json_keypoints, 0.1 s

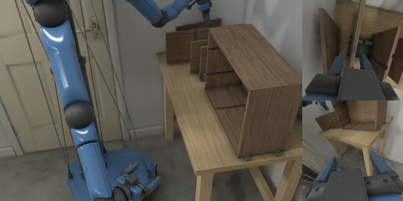R 467 -317 138, 14 96 -26, 98 -17 -9, 94. L 315 757 269, 24 17 -96, 59 -81 0, 48. Base. Camera 872 -965 1104, -38 68 -63, 89 46 -5
{"right": {"points": [449.6, -431.7, 169.2, 410.6, -307.3, 143.3, 522.6, -326.5, 133.5]}, "left": {"points": [286.8, 736.1, 383.3, 335.2, 729.6, 268.6, 295.3, 784.1, 268.6]}, "base": [0.0, 0.0, 0.000]}

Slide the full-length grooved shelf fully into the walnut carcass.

{"right": {"points": [449.7, -432.0, 169.0, 410.7, -307.7, 143.1, 522.6, -326.9, 133.3]}, "left": {"points": [287.4, 734.8, 383.1, 335.8, 728.6, 268.4, 295.9, 783.1, 268.5]}, "base": [-0.1, 0.0, 0.000]}
